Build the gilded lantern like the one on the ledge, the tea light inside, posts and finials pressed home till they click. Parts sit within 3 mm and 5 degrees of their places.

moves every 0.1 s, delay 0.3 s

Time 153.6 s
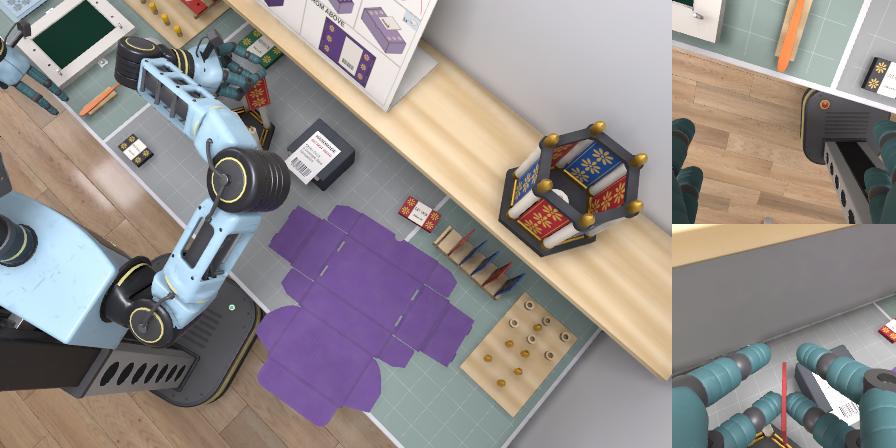C573 R459713392575559529536499407016t519484631i519516631m481507629r481492629e471669317 L339741397500600500588500453112t519566631i519434631m481434631r481566631e271703368

R462514530501504500500
R476517519
R489514509
hold
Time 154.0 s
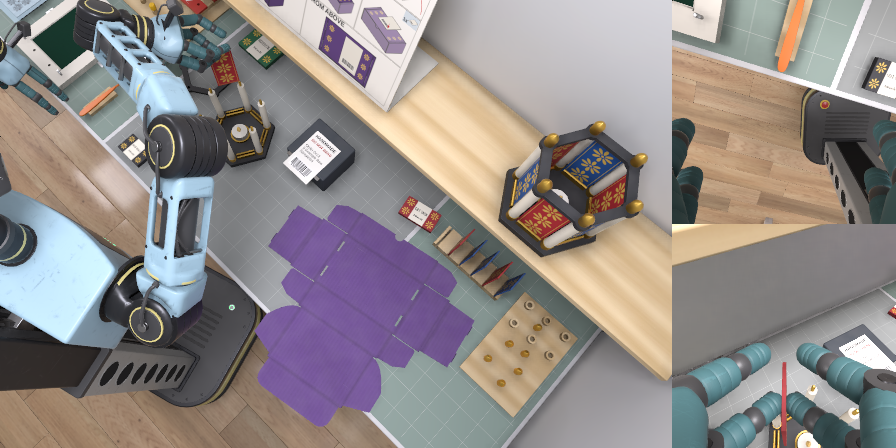C573 R442713406578559523528499404016t519484631i519516631m481507629r481492629e447670330 L339741397500600500588500453112t519566631i519434631m481434631r481566631e271703368

hold
hold
hold
hold
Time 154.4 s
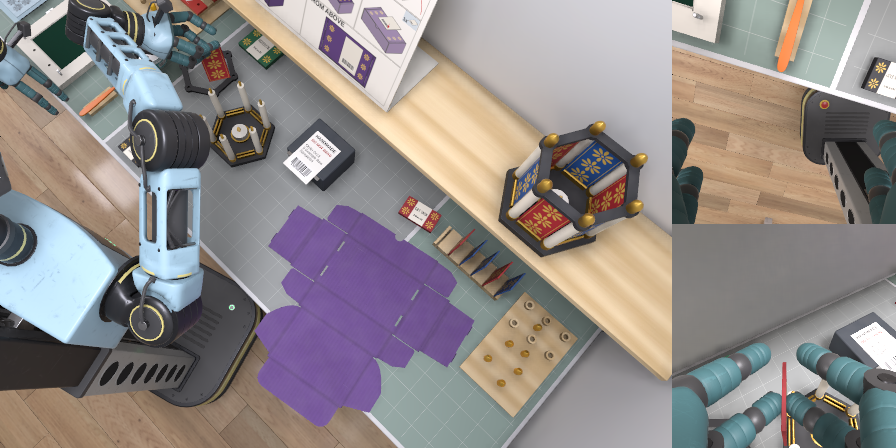C573 R438717410578559522528500404016t519484631i519516631m481507629r481492629e439675335 L339741397500600500588500453112t519566631i519434631m481434631r481566631e271703368

hold
hold
R502499497
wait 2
R501500498
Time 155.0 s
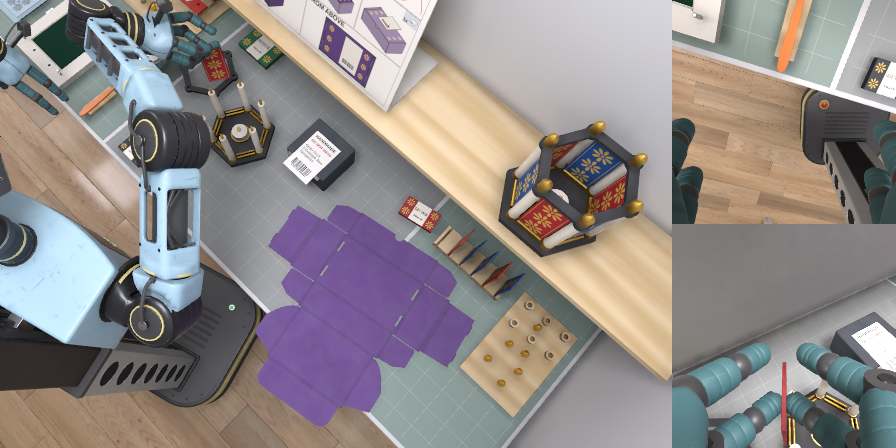C573 R438718410578559523528500404016t519484631i519516631m481507629r481492629e439675335 L339741397500600500588500453112t519566631i519434631m481434631r481566631e271703368

hold
hold
R502511499
R504524498501499499500
R504540497
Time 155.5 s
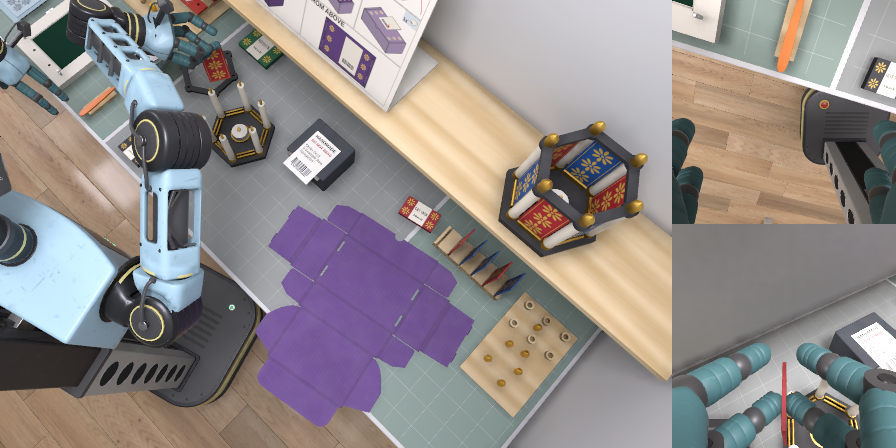C573 R438718409578559523528500404016t519484631i519516631m481507629r481492629e440675335 L339741397500600500588500453112t519566631i519434631m481434631r481566631e271703368

R504550494
R503557492
R503558490
R502551492
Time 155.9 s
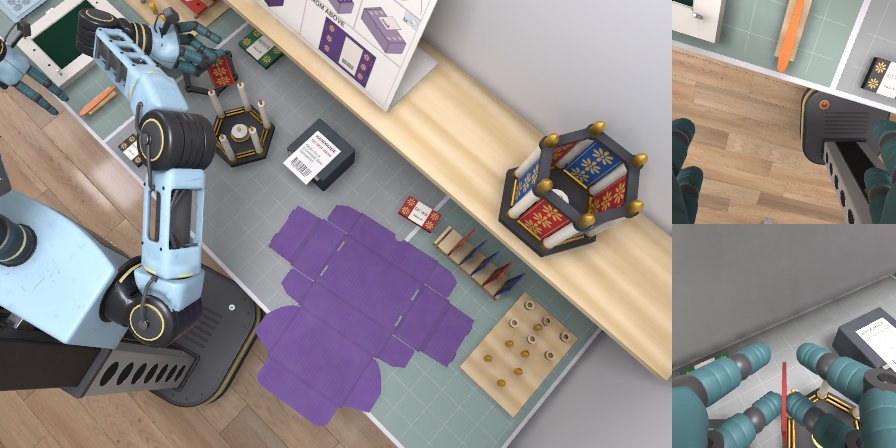C573 R439728409578558524529500404016t519484631i519516631m481507629r481492629e441679336 L339741397500600500588500453112t519566631i519434631m481434631r481566631e271703368

R501541494
R500528497
R500518498
R500511498
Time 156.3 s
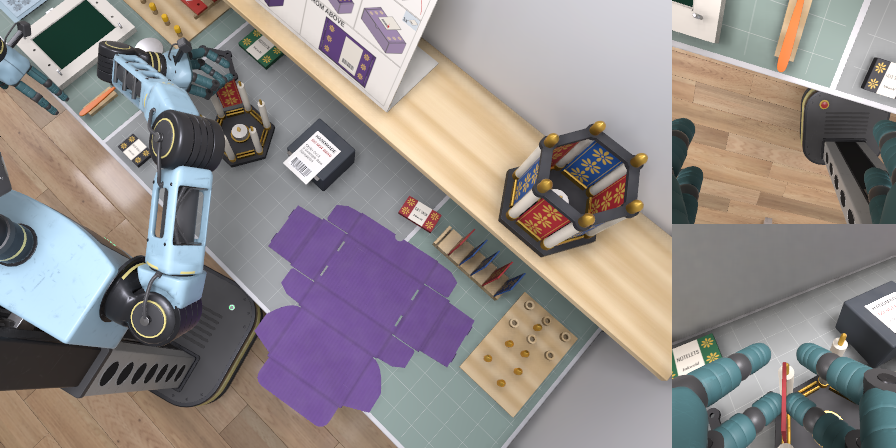C573 R440746407578557524529500404016t519484631i519516631m481507629r481492629e443686339 L339741397500600500588500453112t519566631i519434631m481434631r481566631e271703368

R501508498
R501507498501497500500
R501506498501494500500
R500504498500494500500
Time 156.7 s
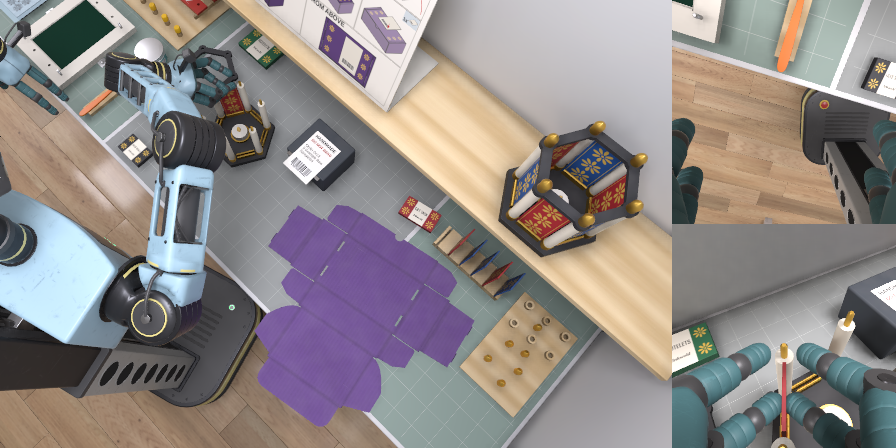C573 R440751407578558524529500404016t519484631i519516631m481507629r481492629e442688340 L339741397500600500588500453112t519566631i519434631m481434631r481566631e271703368

R500503498500496500500
hold
hold
hold
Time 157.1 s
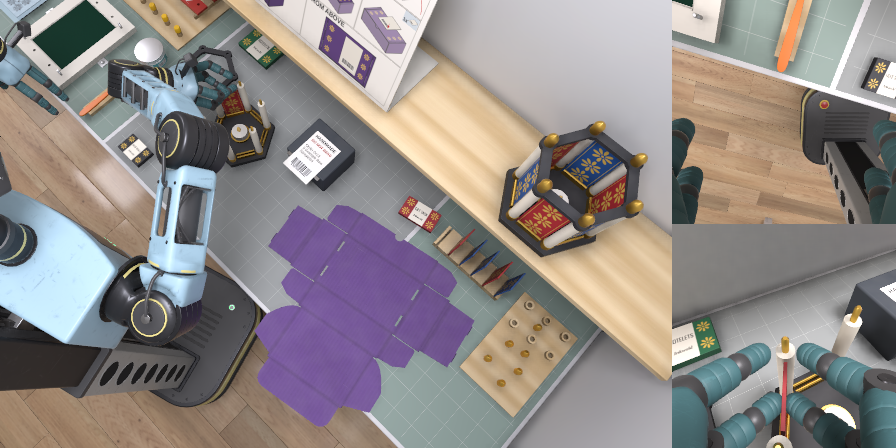C573 R440753407577557528534501406016t519484631i519516631m481507629r481492629e444688340 L339741397500600500588500453112t519566631i519434631m481434631r481566631e271703368

Rm500503499r500497499
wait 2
Rm500504500r500496500
Rm500503502r500497502
Rm500500501r500499501
